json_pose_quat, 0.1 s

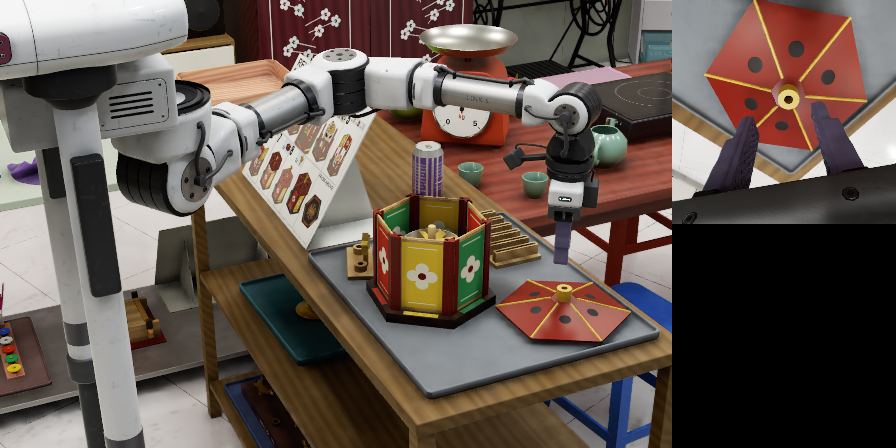R 813 -94 126, -1 0 -100, 60 80 0, 44. Base. Camera -50 -1342 894, 33 84 -44, 93 -38 -2
{"arm": {"position": [0.813, -0.094, 0.126], "rotation": [0.004, -0.316, -0.949, 0.001], "gripper": 0.044}, "base": [0.000, 0.000, 0.000]}

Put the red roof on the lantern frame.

{"arm": {"position": [0.820, -0.097, 0.093], "rotation": [0.001, -0.316, -0.949, 0.000]}}
